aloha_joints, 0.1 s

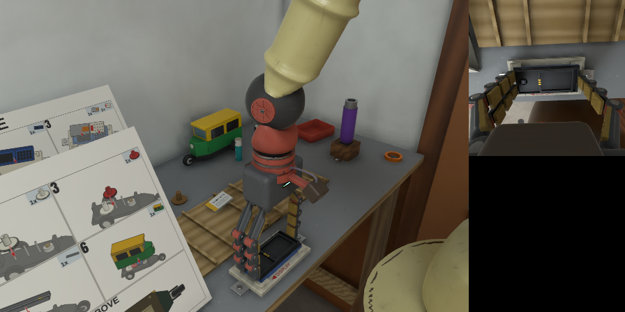R joints -26 4 9 143 0 24 15, 314 138 32, 0 0 -100, 18 -98 0, 107. Torso joints 105. Camera -45 452 492, 72 -49 -49, -58 -82 -3
[-0.449, 0.072, 0.151, 2.492, 0.001, 0.423, 0.271, 0.81, 0.105]

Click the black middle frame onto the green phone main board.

[-0.450, 0.069, 0.153, 2.495, 0.001, 0.423, 0.272, 0.75, 0.104]
